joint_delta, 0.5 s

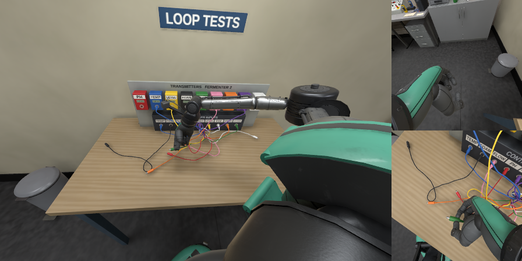R joints 87 75 -97 110 91 -63 71, 427 -248 122, -35 57 -74, 71 -34 -61, 1, tips 17 34 107, 19 56 108, 7 45 62, -10 43 55, -22 42 51. L joints 55 99 -63 129 51 -69 129, 423 416 176, 37 -26 -89, -25 -95 17, 10, tips 18 -29 106, 18 -65 108, 6 -44 74, -10 -41 66, -22 -39 60. Torso joints 293. Base. Head -41 37. Camera 100 -56 557, 56 -52 -65, -65 -76 5

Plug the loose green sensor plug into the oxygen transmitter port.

R522494506501442393707499t501508496i501492496m500500500r500500500l501500500 L500500500500500500500501t500500501i500500500m500501500r500500499l500500500
